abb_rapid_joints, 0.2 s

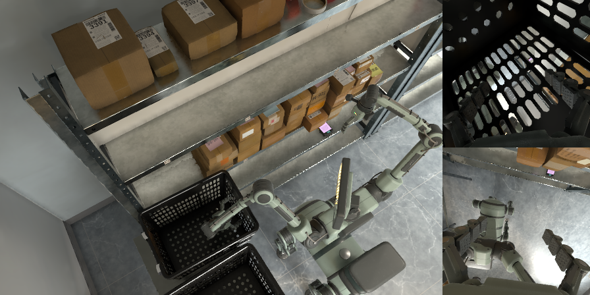R joints -5 146 48 86 151 -115 39, 356 -215 1255, 0 0 -100, 0 -100 0, 116. L joints 141 17 119 104 -125 -97 -17, 389 411 928, 25 -75 -61, 89 -7 45, 116. Torso joints 289. Camera -77 695 2669, 41 -21 -89, -51 -86 -4
T_ROB_R: MoveAbsJ [-4.8,145.8,48.2,86.1,151.3,-114.6,39.4], vmax, fine, tool0;
T_ROB_R: g_MoveTo 116.0;
T_ROB_L: MoveAbsJ [140.7,17.0,119.3,104.2,-125.2,-97.1,-17.4], vmax, fine, tool0;
T_ROB_L: g_MoveTo 116.0;
Set_torso [288.5];

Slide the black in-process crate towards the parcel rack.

T_ROB_R: MoveAbsJ [-4.8,145.7,48.1,86.1,151.3,-114.6,39.4], vmax, fine, tool0;
T_ROB_L: MoveAbsJ [141.7,12.7,120.5,110.1,-123.5,-95.5,-18.7], vmax, fine, tool0;
T_ROB_L: g_MoveTo 115.9;
